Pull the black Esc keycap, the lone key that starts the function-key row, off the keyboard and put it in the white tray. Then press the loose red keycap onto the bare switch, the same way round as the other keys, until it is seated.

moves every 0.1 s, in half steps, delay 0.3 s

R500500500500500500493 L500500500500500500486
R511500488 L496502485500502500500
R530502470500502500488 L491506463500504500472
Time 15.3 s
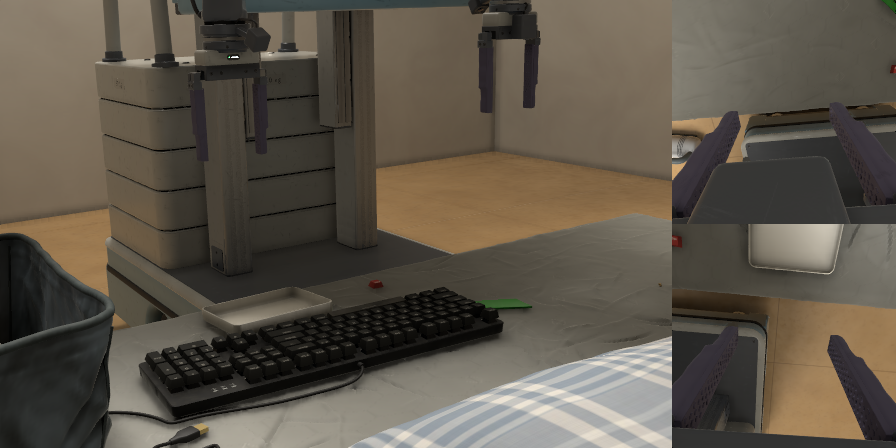C514 R463547541500600500416500446080e463411532 L568538578500600500416500446080e562402593

R554504445 L482512431500506500500
R575504427500502500489 L475516406500508500486
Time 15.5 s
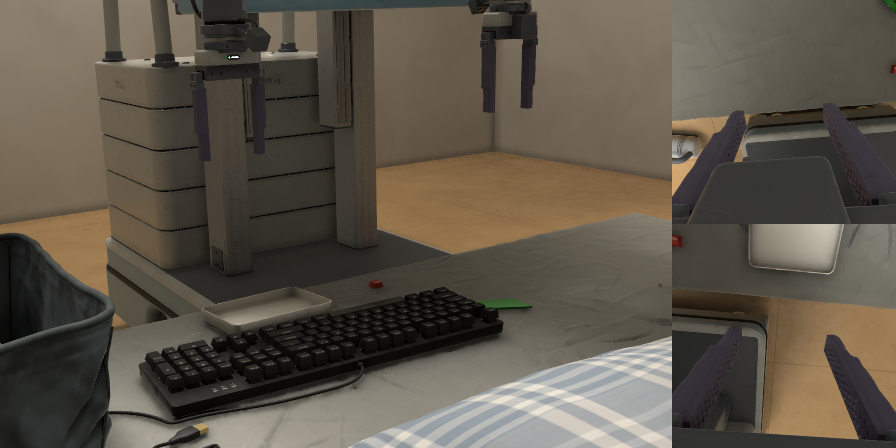C514 R463547541500600500416500446073e463411532 L568538578500600500416500446066e562402593

R589506412500502500500 L471520386500510500500
R595506407500504500488 L469520379500508500500
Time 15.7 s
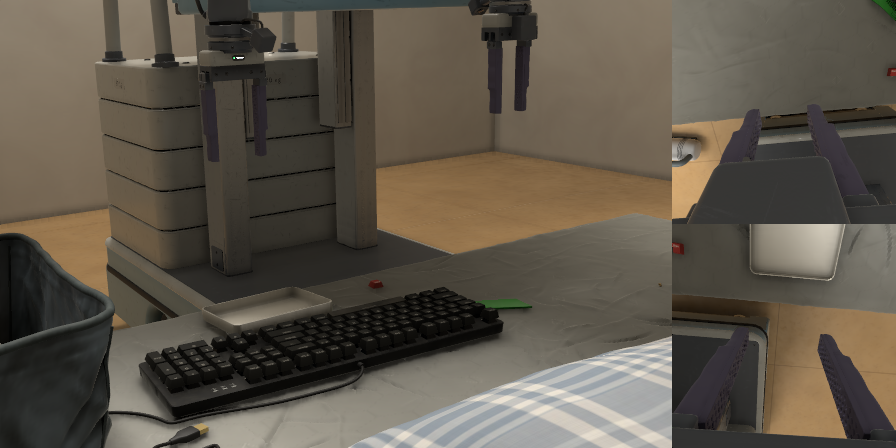C514 R466547538500600500416500446062e465410532 L567538574500600500415500447041e562403592

R597506405 L468520376497506500500
R597506405500504500489 L468520376
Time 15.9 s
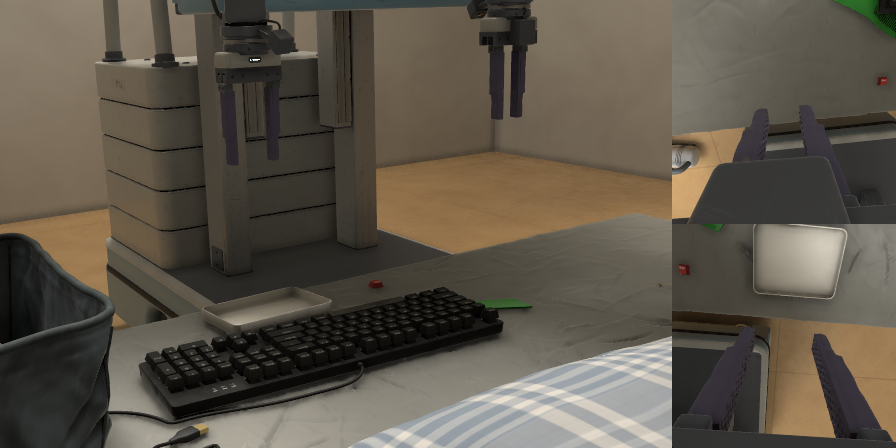C514 R473548531500600500415500447051e472411533 L565540565500600501414500449027e559406589

R597506405 L468520376
R597506405498504499488 L467522377
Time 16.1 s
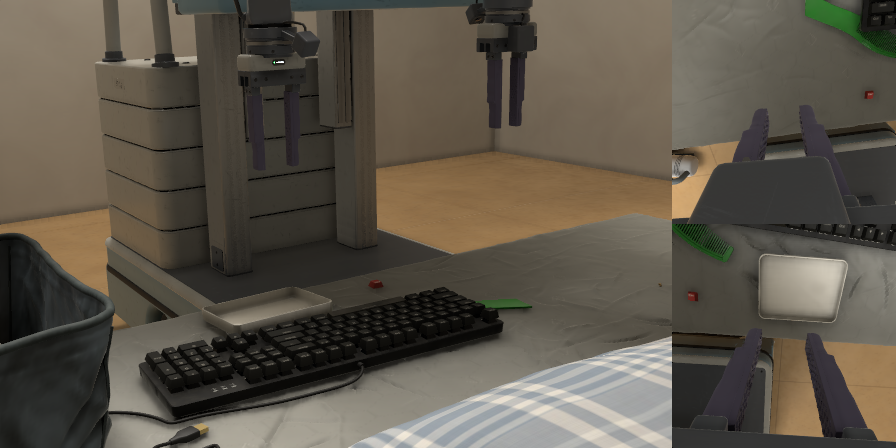C514 R482549523500600500415500448039e478412533 L562542554500600501413501451027e556410585

R597506405 L468520376
R597506405498504499492 L468520376
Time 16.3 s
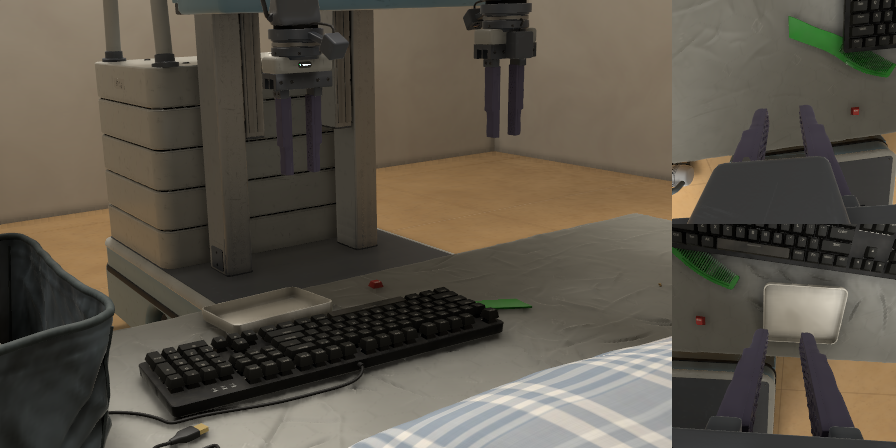C514 R491549514499600500414500449028e484414533 L559544543500600500412500452027e554415581

R595506407 L468520376
R593506407500504500495 L470520380498500499500
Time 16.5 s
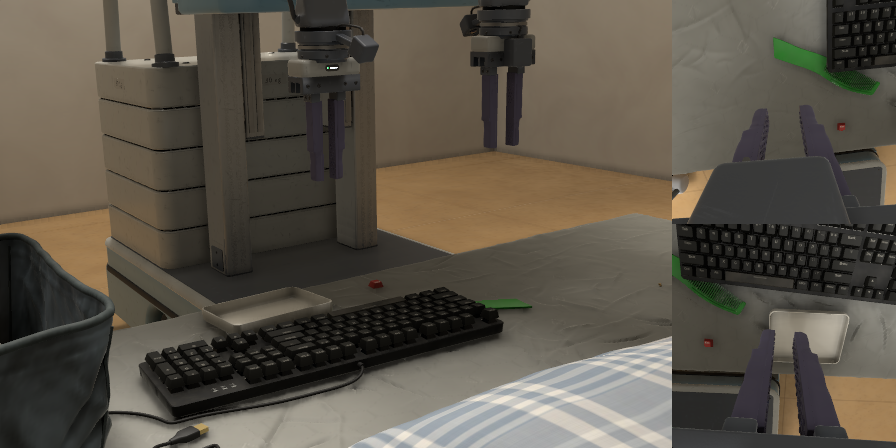C514 R499550506500600500414500449016e489417532 L556546532500600500412500452027e552421577

R581504419 L474518395
R564504435 L480512417
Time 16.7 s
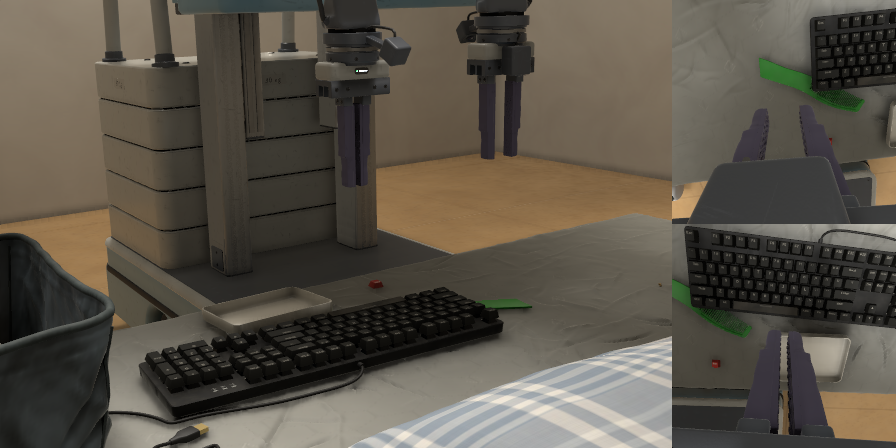C514 R508550497500600500413500450005e493422531 L553547521500600500412500452027e550429573

R541502459 L488506446
R521500478 L493502472
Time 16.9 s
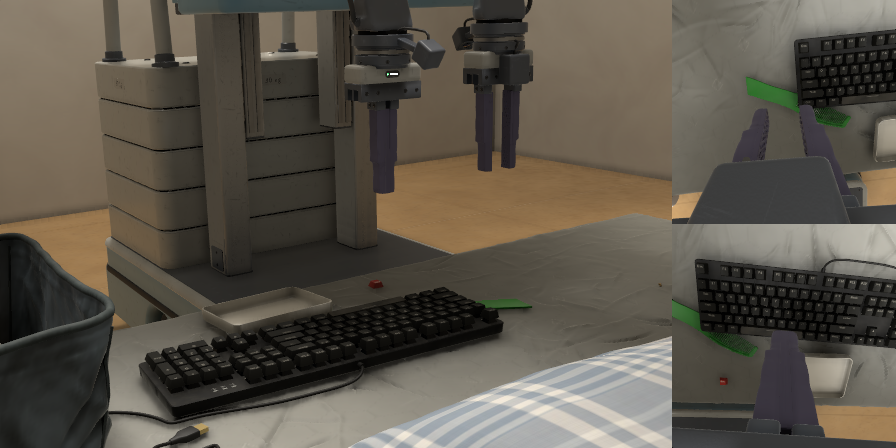C514 R516551489499600500413500451000e496427530 L551549511500600500412500452027e548438569

hold
hold
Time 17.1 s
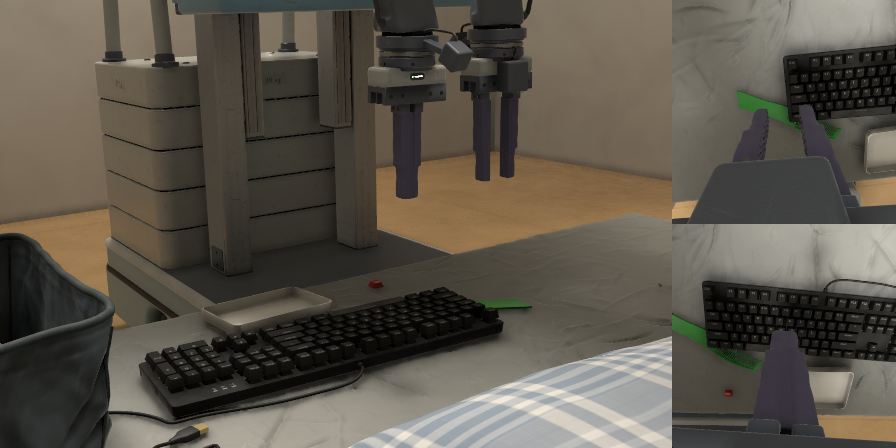C514 R521551484499600501413500452000e499433529 L549551504500600500412501452027e546447567

hold
hold
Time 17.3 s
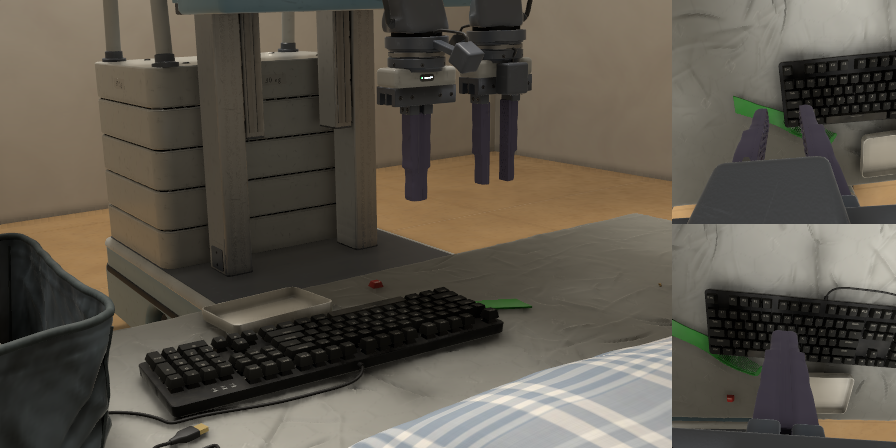C514 R523551482499600500412500452000e500435528 L548551502500600500412500452027e546452567

R500504500 L501504498
R500514500e498514499 L500514500e500512500
R500530500e498530499 L500530500e500528500
R500546500e498544499 L500546500e500542500
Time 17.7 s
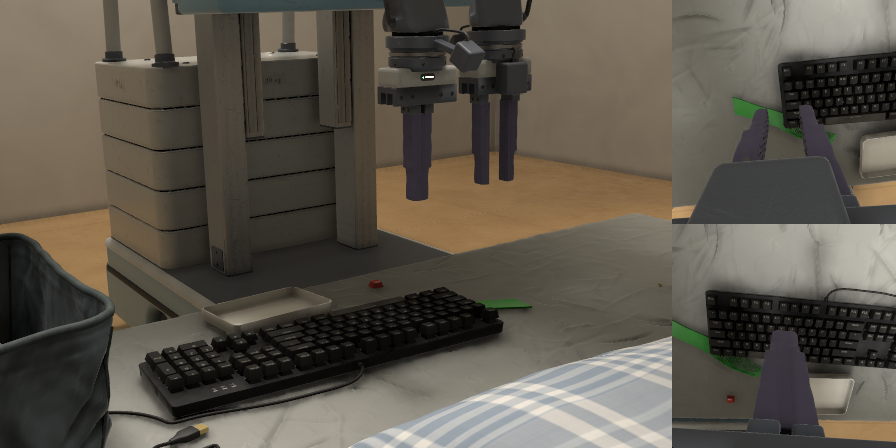C514 R523551482500600500412500452000e500435528 L548551502500600500412500452027e546452567

R500554500e500550497 L500552500e500550500
R500548500e498546499 L500548500e500546500
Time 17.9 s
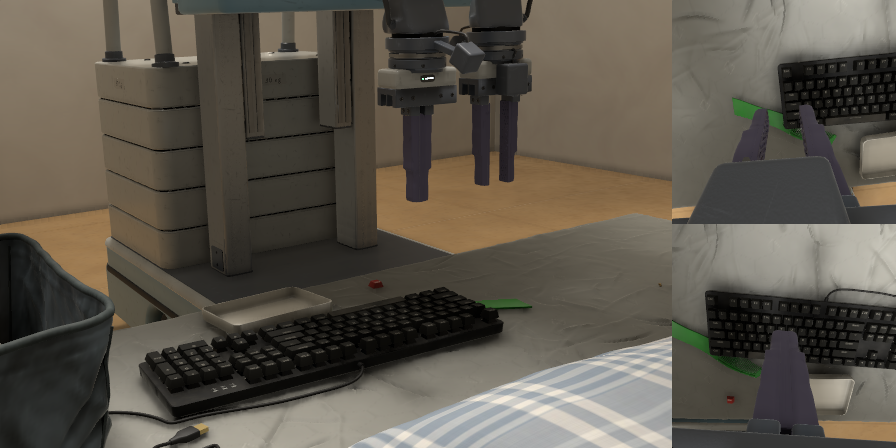C514 R523552482500600500412500452000e500436528 L548552502500600499412500452027e546453567

R500546500e498544499 L500546500e500544500
R500540500e499540502 L500540500e500540500
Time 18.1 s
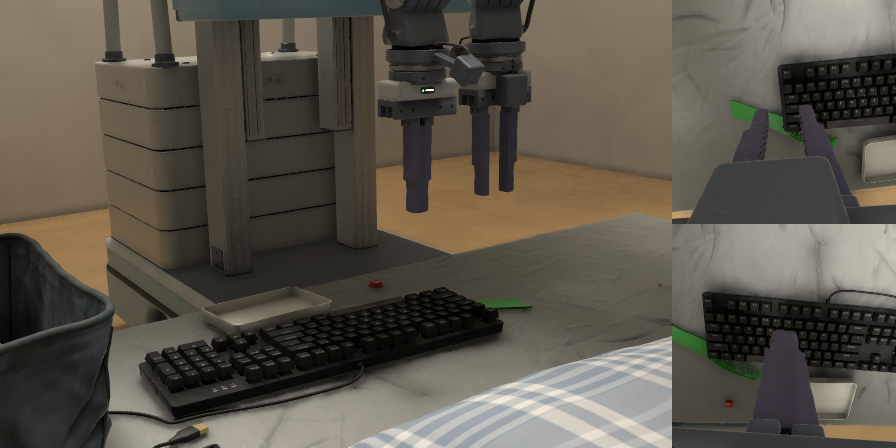C514 R523556482500600500412500452000e500440528 L548555502500600499412500452027e546456567

R500542500e499542502 L500542500e500542500
R500544500e499544502 L500544500e500544500
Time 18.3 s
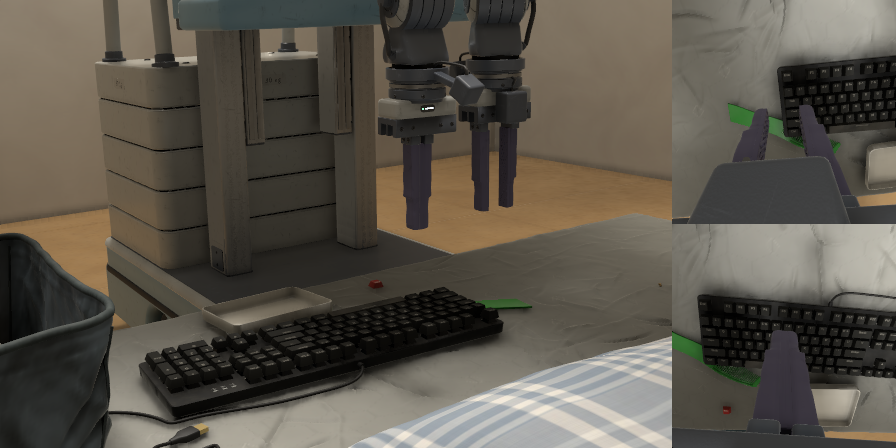C514 R523561482500600500412500452000e500444528 L548560502500600500412500452027e546461566

R500546500e500546500 L500546500e500546500
R500544500e498544499 L500544500e500544500
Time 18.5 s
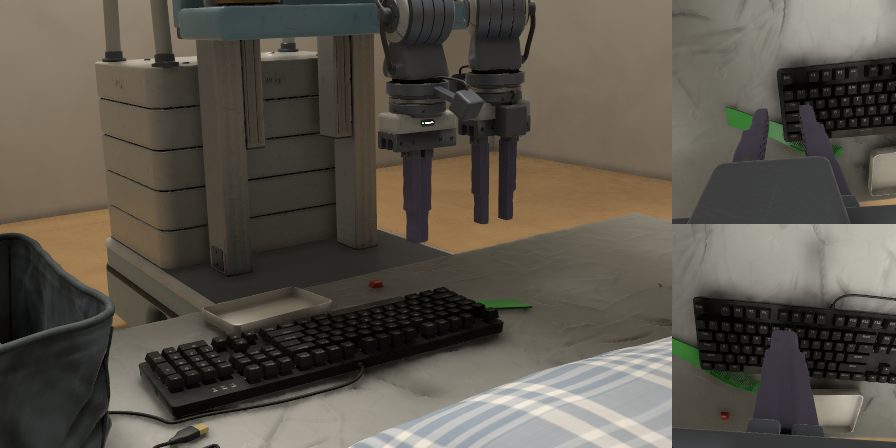C514 R523565482500600500412500452000e500448528 L548564502500600500412500452027e546465566

R500540500e499540502 L500540500e500540500
R500542500e499542502 L500540500e500542500
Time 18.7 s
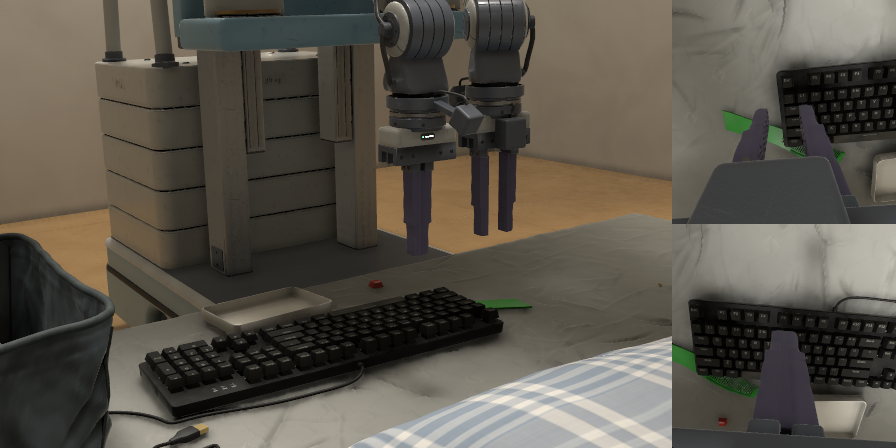C514 R523568482500600500412500452000e500452528 L548568502500600499412500452027e546468566

R500546500e499546502 L500544500e500546500
R500548500e499548502 L500546500e500546500
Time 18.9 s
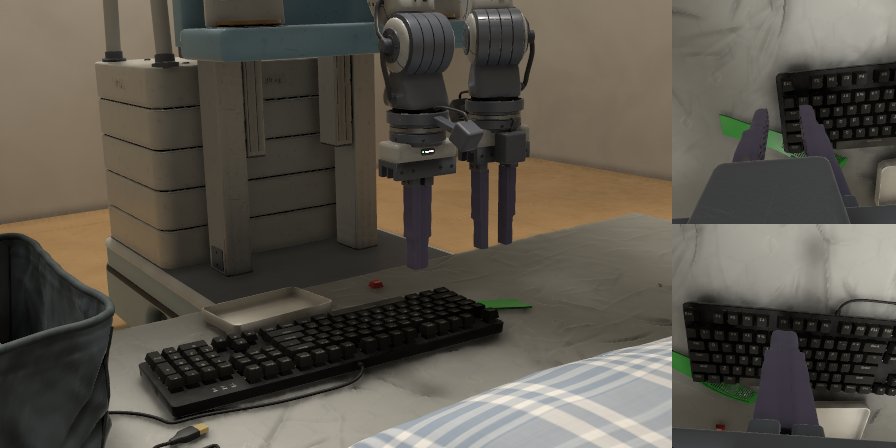C514 R523573482500600500412500452000e500456528 L548572502500600500412500452027e546473566

R500540500e498540503 L500540500e500542500
R500524500e498526503 L500526500e500528500
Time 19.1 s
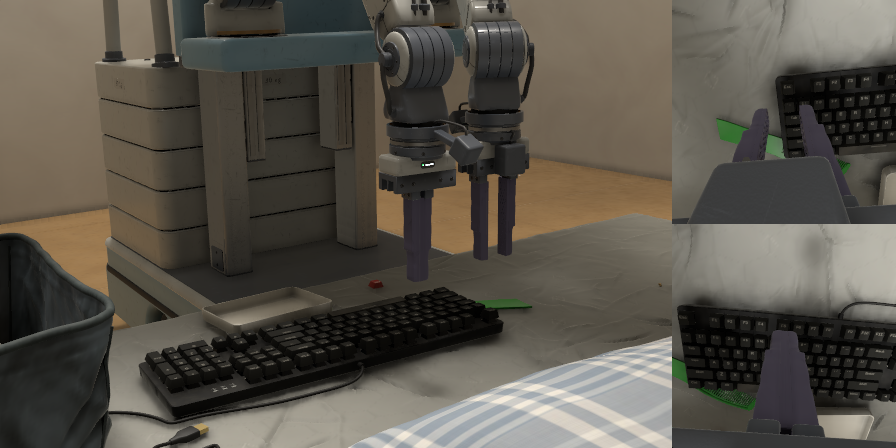C514 R523576482500600500412500452000e500460528 L548576502500600499412500452027e546476566

L500512500
hold
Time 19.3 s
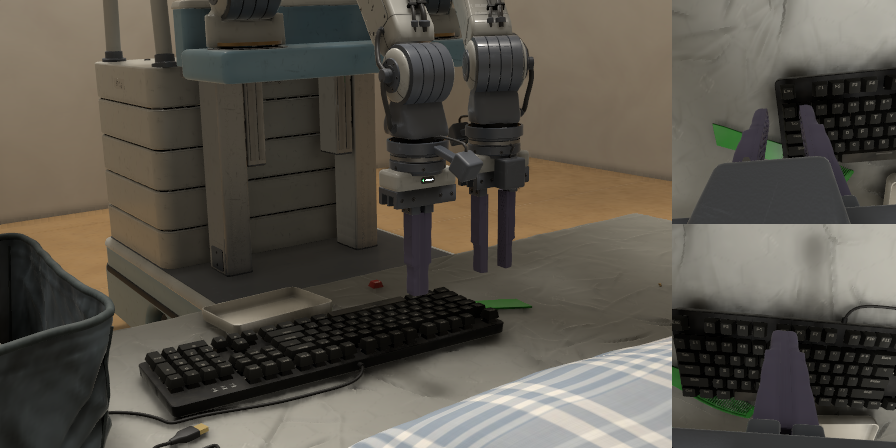C514 R523581482500600500412500452000e500464528 L548580502500600500412500452027e546481567

hold
hold
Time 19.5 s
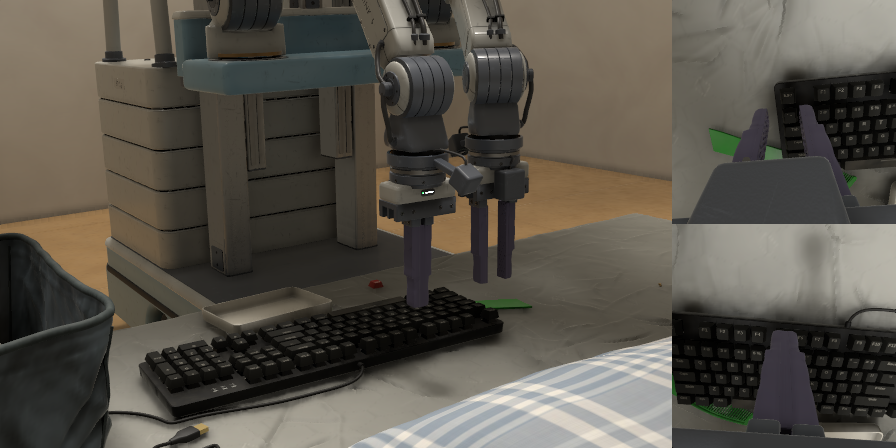C514 R523583482500600500412500452000e500467528 L548583502500600499412500452027e546484567

R497520498 L498516499
R496536495498502499500 L497532498
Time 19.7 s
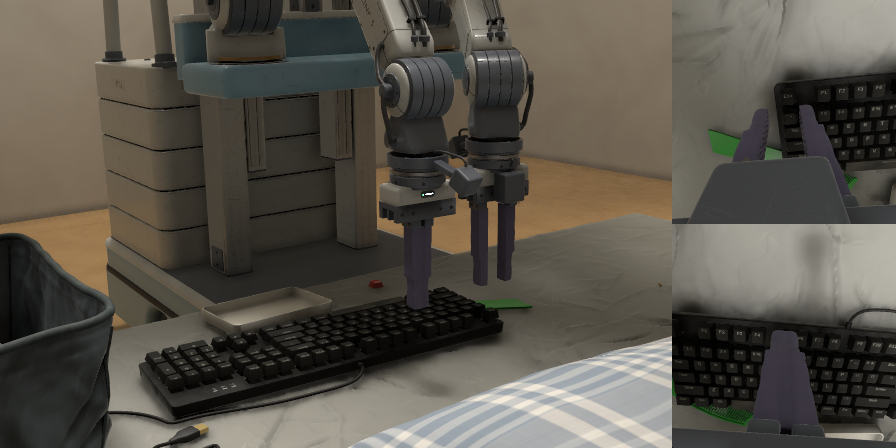C514 R523583482500600500412500452000e500467528 L548583502500600499412500452027e546484567

R495546494 L495544496
R496542495 L495542496
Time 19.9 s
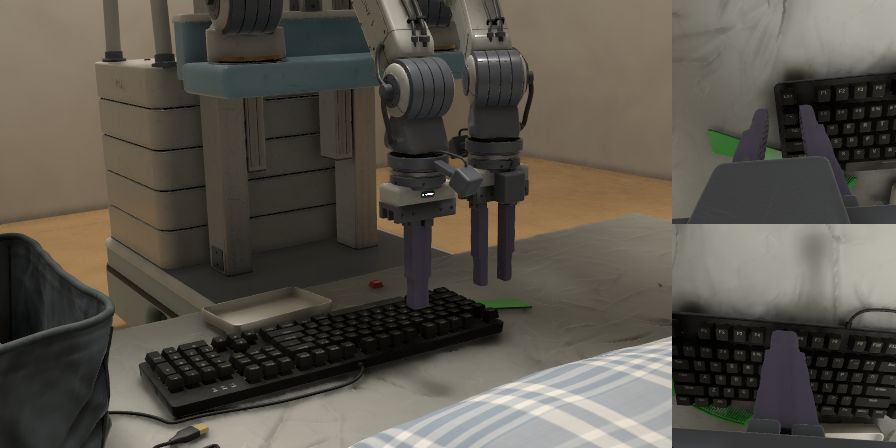C514 R523584482500600500412500452000e500467528 L548583502500600499412500452027e546484567

R498534496 L497538498
R498530499 L498532499
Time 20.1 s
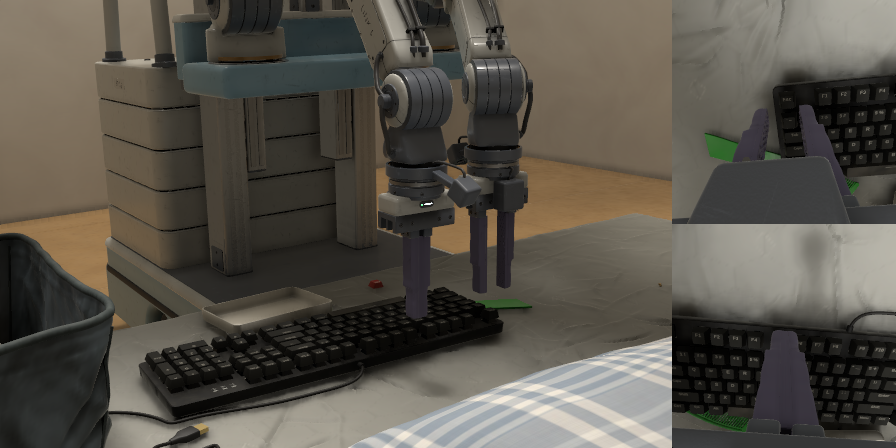C514 R522587482500600500412500452000e500470527 L548586502500600500412500452027e546486566

R500528500 L501528498
R500528500 L501524498
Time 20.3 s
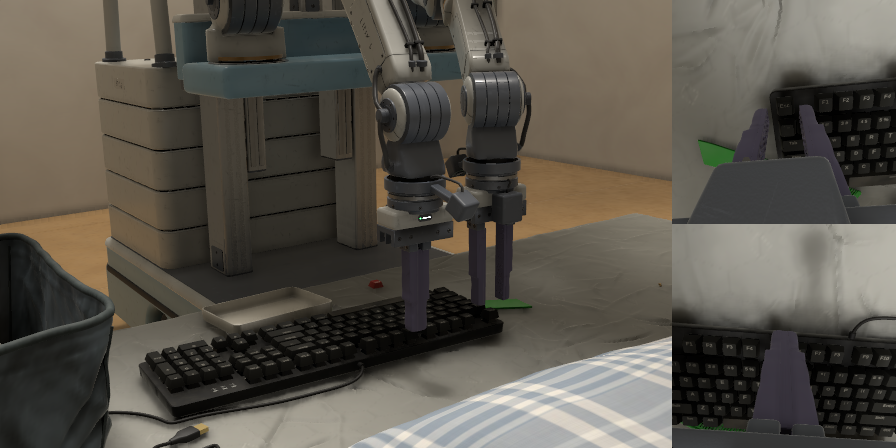C514 R522591481500600500412500452000e500473527 L548590501500600500412500452027e545491566

R500524500 L500516500
R500520500 L500508500
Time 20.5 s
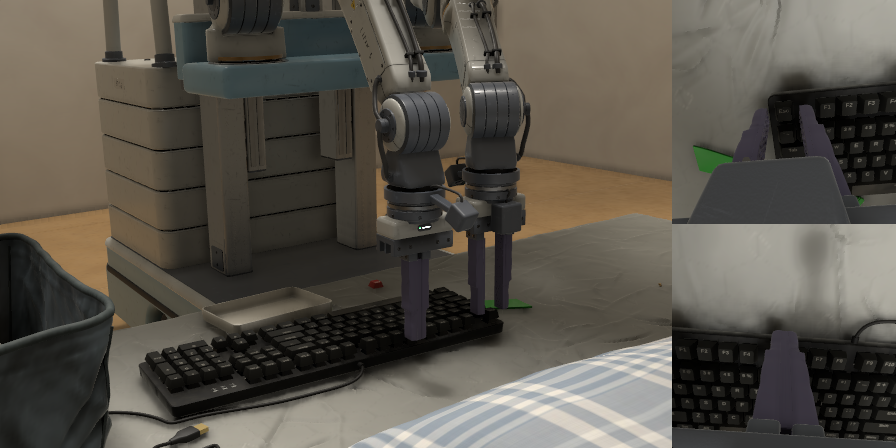C514 R522594481500600500412500452000e500475526 L548593501500600500412500452027e545494566

R500514500
hold
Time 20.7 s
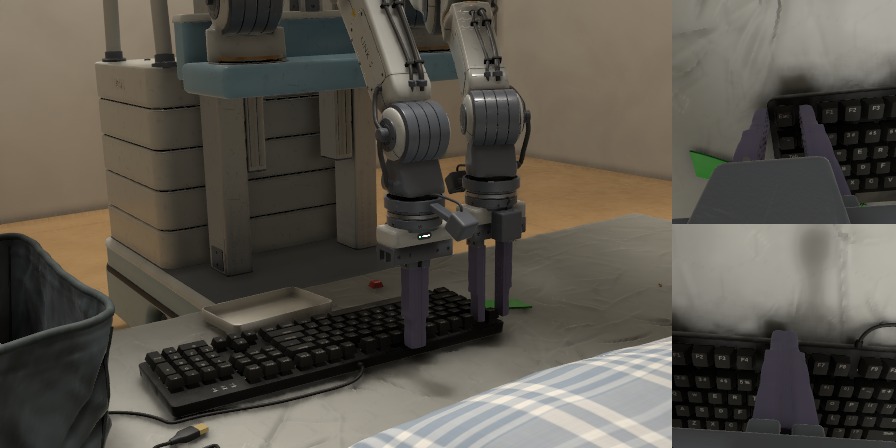C514 R522596481500600500412500452000e500477526 L548595501500600500412500452027e545497566

hold
hold
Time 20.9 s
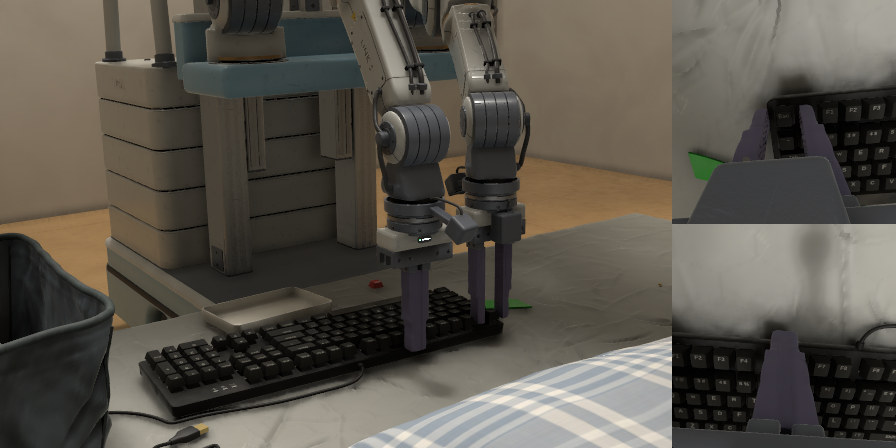C514 R522596481500600500412500452000e501478525 L548595501500600499412500452027e545497566

L500500500500498500473
hold
hold
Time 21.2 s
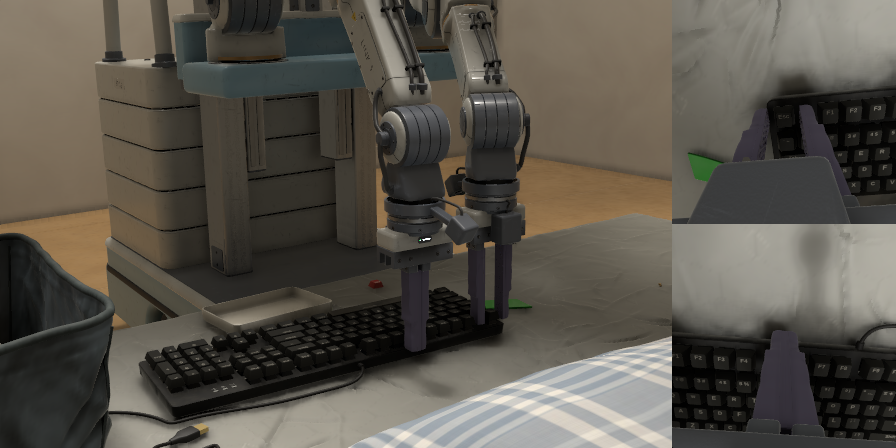C514 R522596481500600500412500452000e501478525 L548596501500600499412500452027e545498566

hold
L500498500
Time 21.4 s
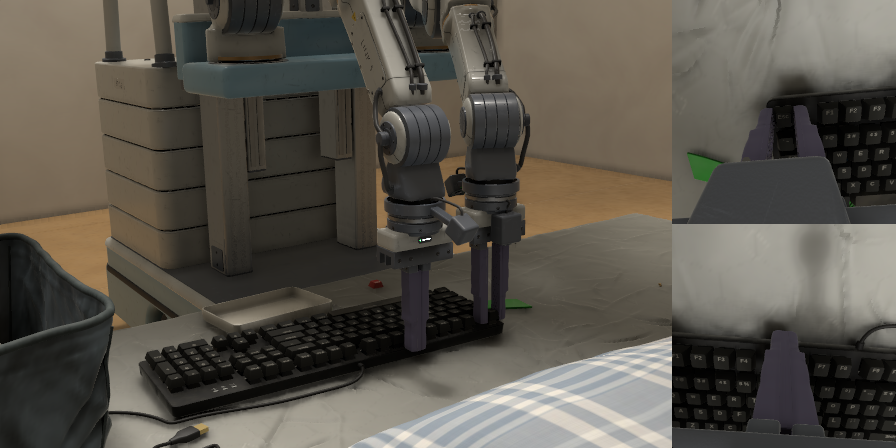C514 R522596481500600500412500452000e501478525 L548596501500600499412500452017e545498566

L500496500
L500492500
L500488500
L500484500
L500478500
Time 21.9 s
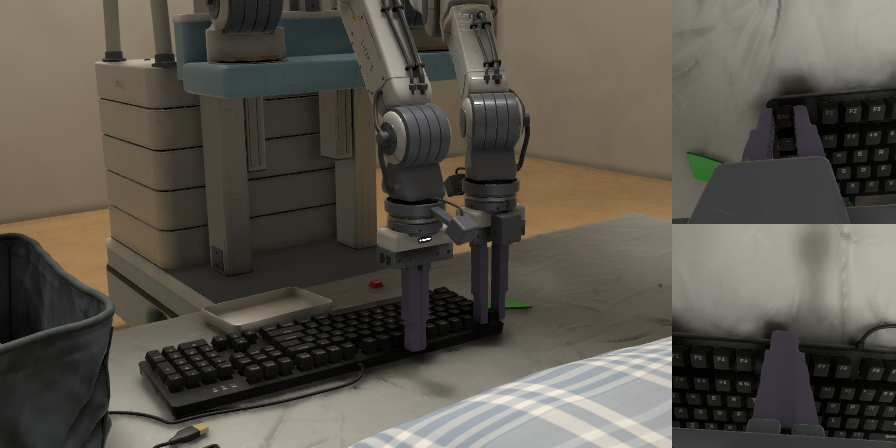C514 R522596481500600500412500452000e501478525 L548596501500600499413500451017e545497566

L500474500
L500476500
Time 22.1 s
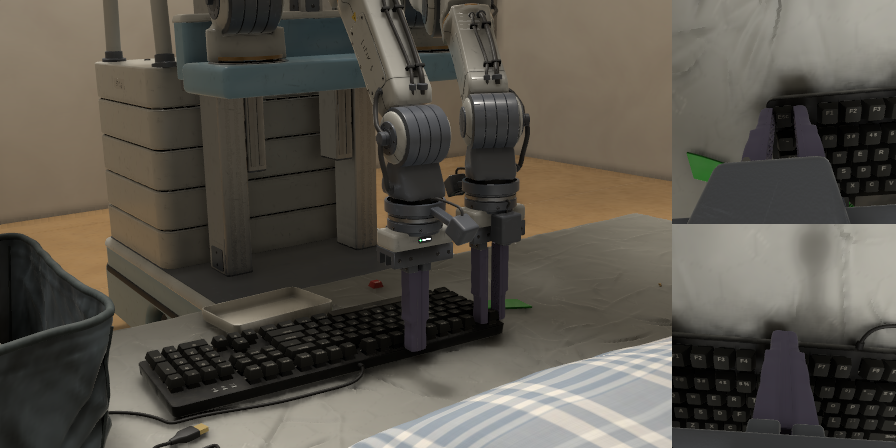C514 R522596481500600500412500452000e501478525 L548596501500600499413500451017e545497566

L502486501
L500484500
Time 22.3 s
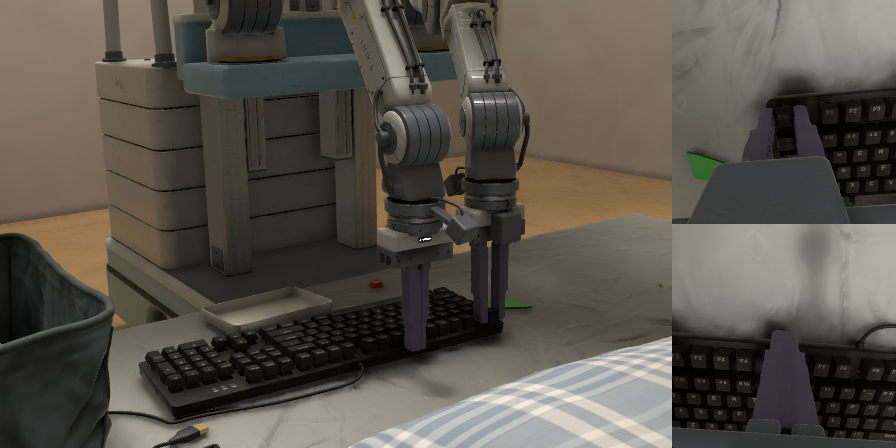C514 R522596481500600500412500452000e501478525 L548595501500600499413500451017e545496566

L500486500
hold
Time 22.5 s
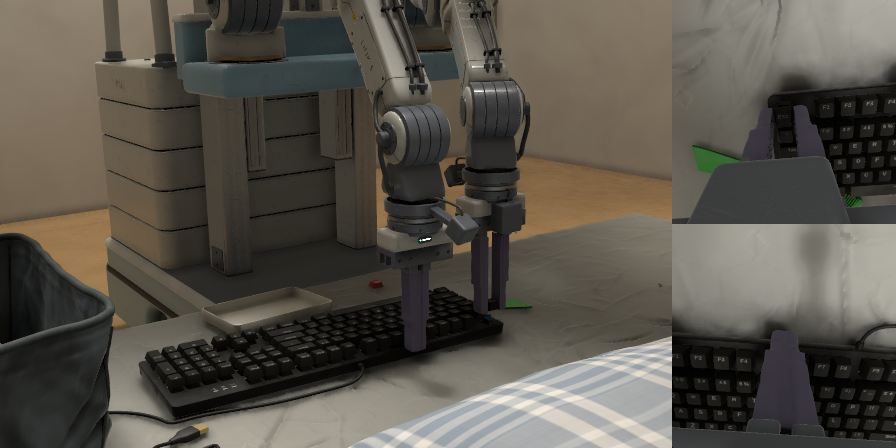C514 R522596481500600500412500452000e501478525 L548592501500600499413500451017e545494566

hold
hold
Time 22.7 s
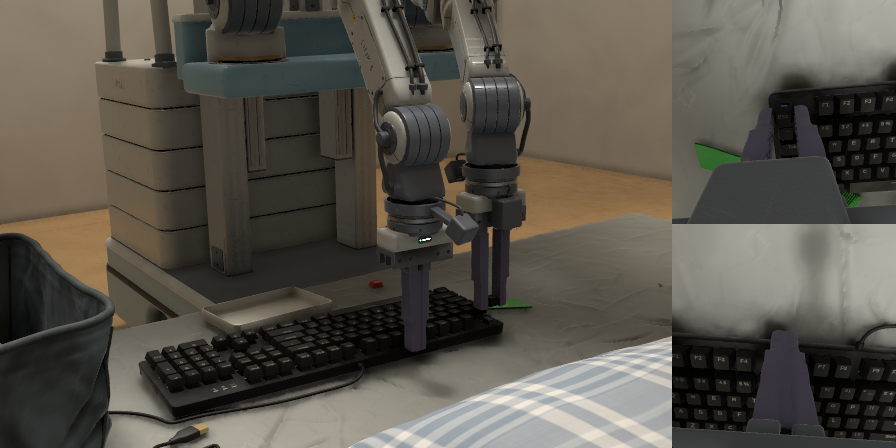C514 R522596481500600500412500452000e501478525 L548591501500600499413500451018e545492566

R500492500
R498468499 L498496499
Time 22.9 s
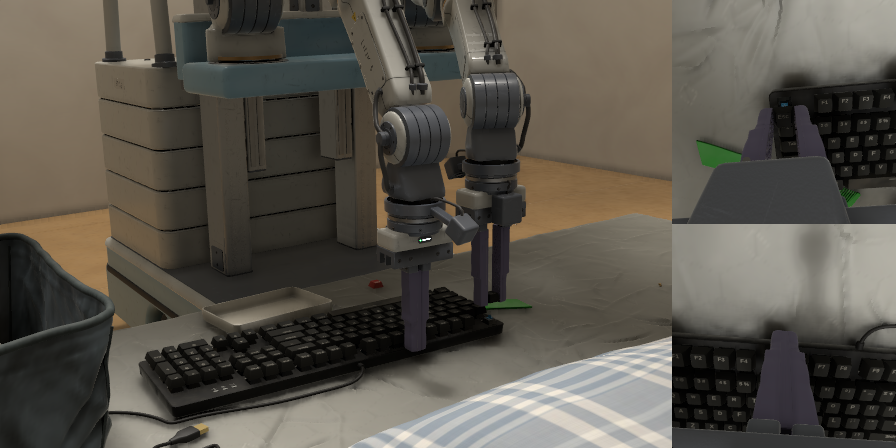C514 R522596481500600500412500452000e501478525 L548590501500600499413500451018e545491566

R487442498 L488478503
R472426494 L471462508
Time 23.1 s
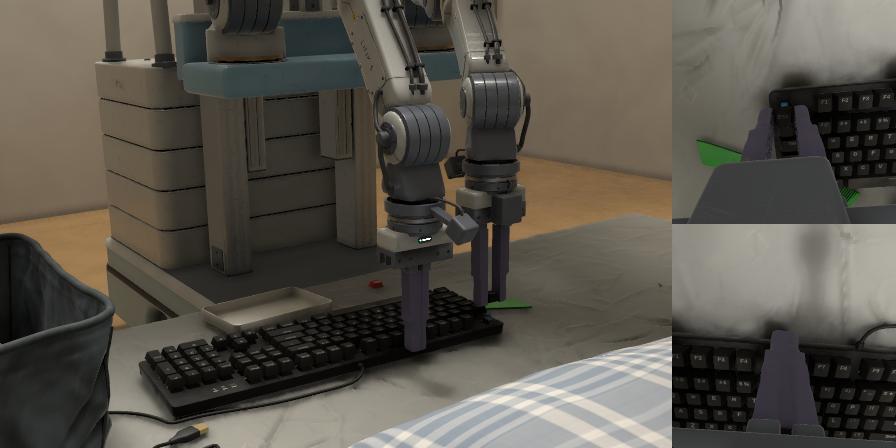C514 R522596481500600500412500452000e501478525 L548590501500600499413500451018e545491566

R443424489 L440460520
R419428484 L411470528
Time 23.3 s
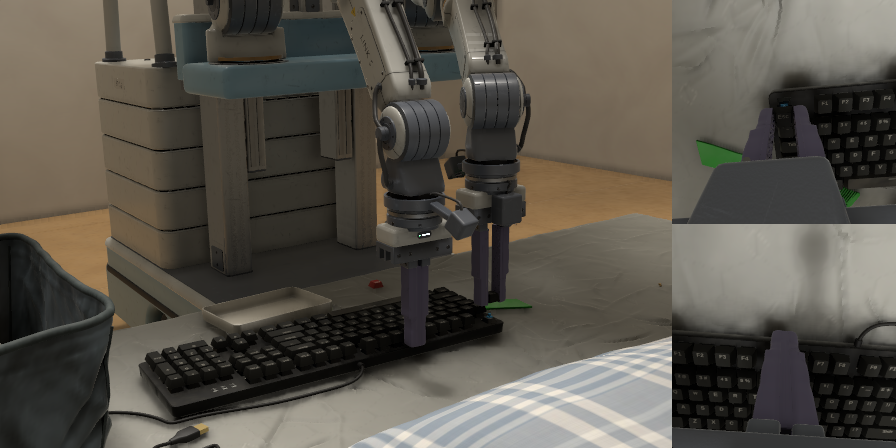C514 R522594481500600500412500452000e500477526 L547589501500600500413500451017e545491566

R403430479 L391484535500502500500
R396430479 L382494536
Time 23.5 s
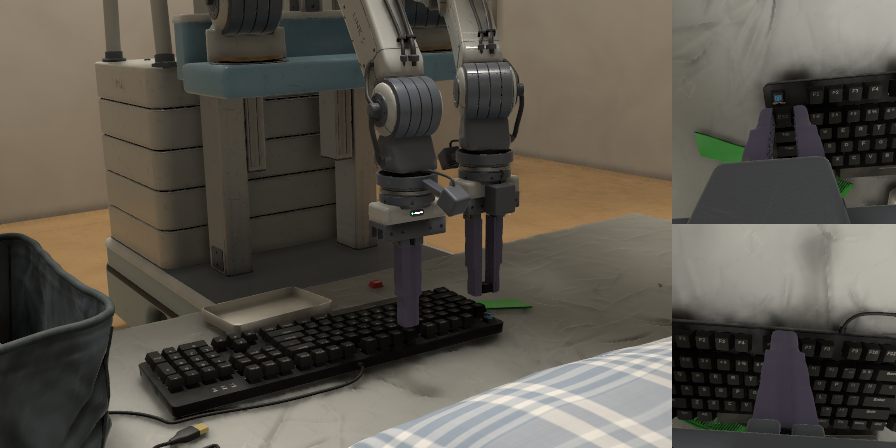C514 R519587480500600499412500452000e499471526 L545586502500600499413500451017e544487566

R393432482 L379500537
R389436484 L378502538
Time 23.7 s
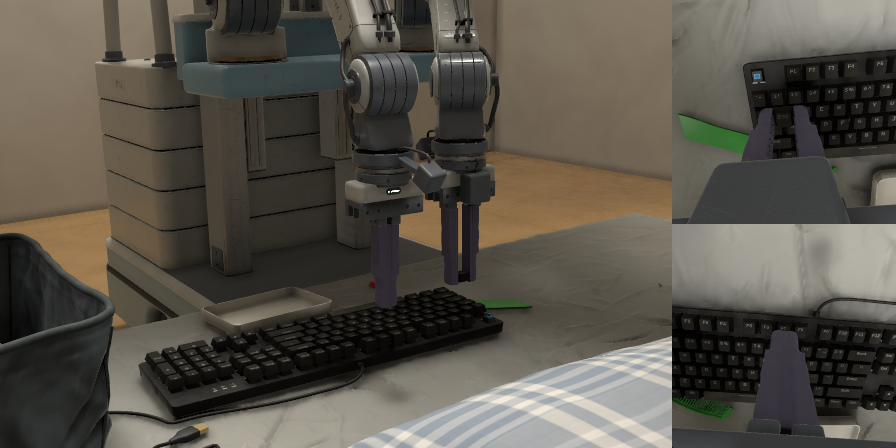C514 R511580479500600499412500452000e494465526 L536583505501600499413500451017e540481567

R387444490502500501500 L380502540
R384450495 L378500538
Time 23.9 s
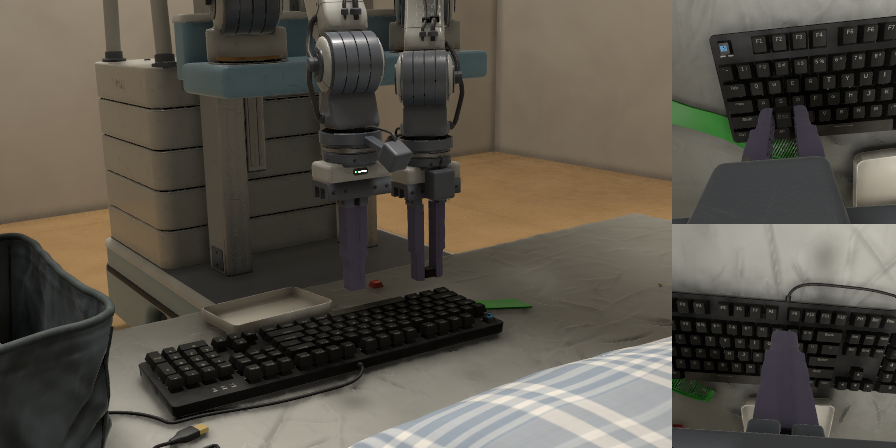C514 R502574477500600499412500452000e488459527 L526583508501600499412500452017e534477568

R380456500 L379500537
R379460504 L381504538
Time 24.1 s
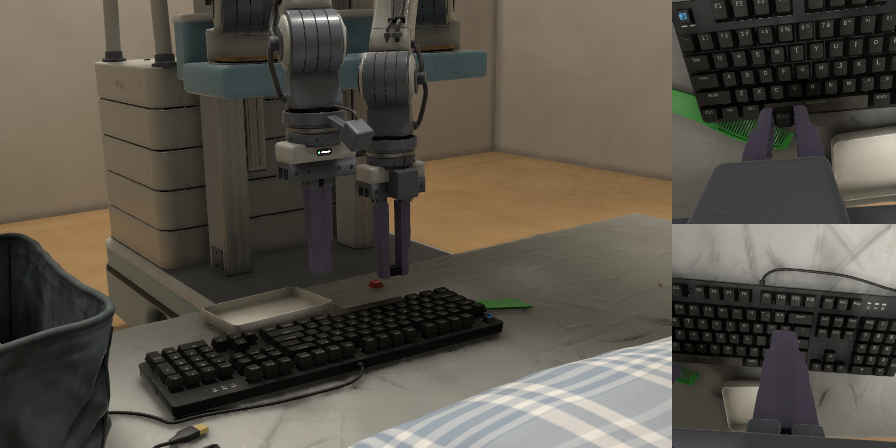C514 R492569476500600499412500452000e482455527 L515583511501600499412500452017e528476569

R381464505 L391522535
R388468506 L403540532
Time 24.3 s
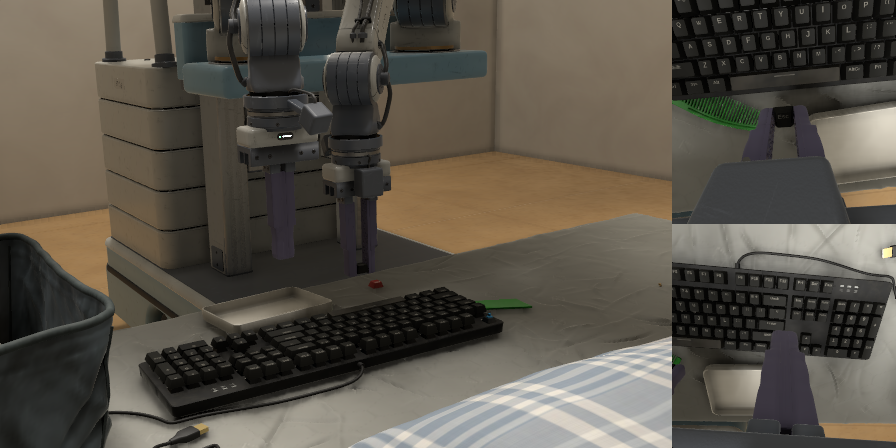C514 R482564475500600500412500452000e476451528 L504583515501600499412500452017e521475571

R408474503500500500500 L430556523
R432480504 L456560512
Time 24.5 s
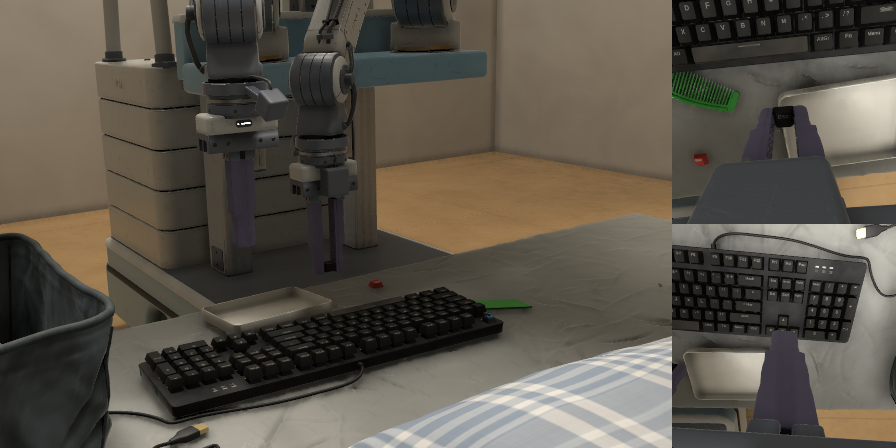C514 R471561476500600500412500452000e470448529 L493583518501600499412500452017e515475573

R460488503 L479554504
L492542501
